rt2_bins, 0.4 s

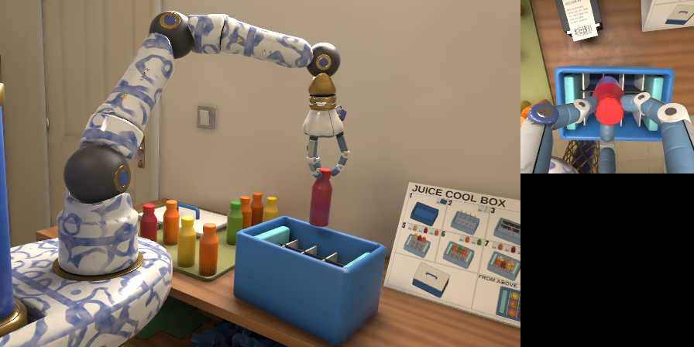R 482 -259 318, 19 -1 -98, -58 -81 -10, 27, tips 0 -21 146, 22 13 146, -16 9 146. Base. Camera -398 -619 493, 84 51 -20, 53 -85 6

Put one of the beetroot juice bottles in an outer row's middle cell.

0 127 118 128 128 129 124 233 128 128 128 128 128 128 128 128 128 128 128 128
